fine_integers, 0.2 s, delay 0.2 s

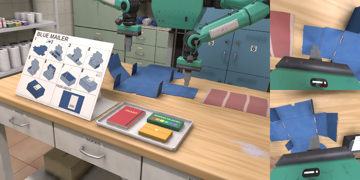R 584 -103 172, -1 -1 -100, 2 -100 1, 0. L 579 209 47, 0 0 -100, 1 -100 0, 0. Base. Camera 1708 419 468, -85 -36 -39, -41 91 4
58418,-10253,17194,31348,307,-118,0,57903,20851,4676,31379,210,-51,0,0,0,0

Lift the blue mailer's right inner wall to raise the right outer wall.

58349,-10241,17045,31373,306,-108,0,57713,27874,2088,31420,207,-65,0,-4,-14,1
